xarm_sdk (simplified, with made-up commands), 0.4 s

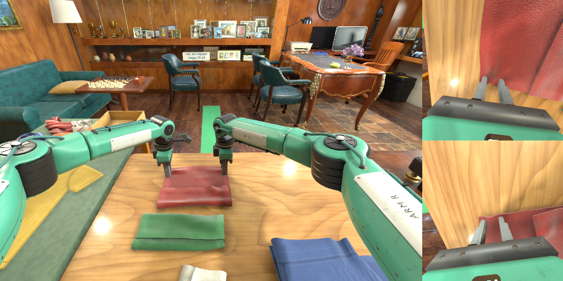R 765 -53 796, 0 0 -100, -100 -5 0, 29. L 753 175 796, 1 0 -100, -100 -6 -1, 26. Base. Head 0 32. Camera 145 1 1327, 85 0 -53, 0 -100 0
right.set_servo_cartesian([765.5, -53.3, 795.6, 180.0, -0.1, -87.0])
right.set_gripper_position(223)
left.set_servo_cartesian([753.2, 175.2, 795.5, -179.5, -0.2, -86.8])
left.set_gripper_position(200)
base.move(0.0, 0.0, 0.0)
head.move(-0.1, 31.9)

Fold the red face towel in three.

right.set_servo_cartesian([760.7, -53.8, 791.7, 179.5, -0.1, -87.0])
right.set_gripper_position(162)
left.set_servo_cartesian([748.7, 175.6, 791.5, -179.7, -0.1, -86.8])
left.set_gripper_position(154)
base.move(-0.2, 0.0, 0.0)
